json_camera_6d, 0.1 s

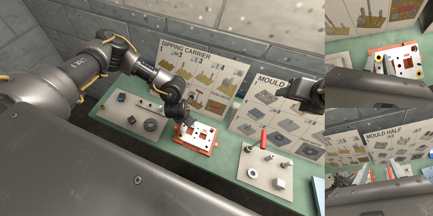R 374 -33 451, 21 -2 98, 93 31 -19, 60. L 123 49 755, 35 22 91, 65 64 -40, 23. Base. Head 25 58. Camera 731, 0 -53 -85
{"right": {"position": [0.374, -0.033, 0.451], "rotation": [0.299, -0.950, -0.088, 0.930, 0.311, -0.195], "gripper": 0.060}, "left": {"position": [0.123, 0.049, 0.755], "rotation": [0.675, -0.734, -0.080, 0.651, 0.643, -0.403], "gripper": 0.023}, "base": [0.000, 0.000, 0.000], "head": [0.432, 1.017]}

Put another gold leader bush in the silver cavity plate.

{"right": {"position": [0.374, -0.033, 0.451], "rotation": [0.299, -0.950, -0.088, 0.930, 0.311, -0.195], "gripper": 0.060}, "left": {"position": [0.122, 0.051, 0.759], "rotation": [0.675, -0.734, -0.081, 0.651, 0.643, -0.403], "gripper": 0.011}, "base": [0.000, 0.000, 0.000], "head": [0.430, 1.017]}
